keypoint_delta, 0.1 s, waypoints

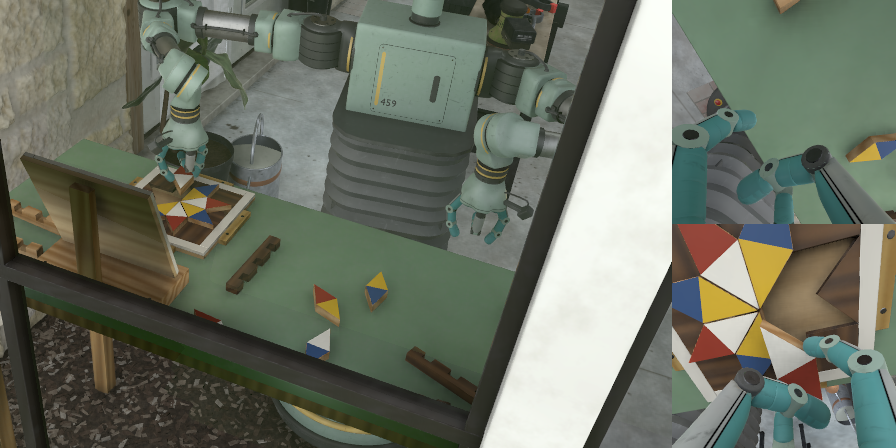R -221 929 1412, 0 100 3, -46 -3 89, 42, tips 0 28 102, 26 14 147, -26 14 148. L 374 881 1212, 0 100 0, -20 0 -98, 54, tips 0 -29 102, 33 -19 146, -33 -19 146. Base. Camera 989, 7 58 81, 99 -12 0

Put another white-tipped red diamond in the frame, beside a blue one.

R499514503495498503509502477t500500500i485498495m514498496 L500500498500502500502500509t500501500i501500500m500500500 B500500500
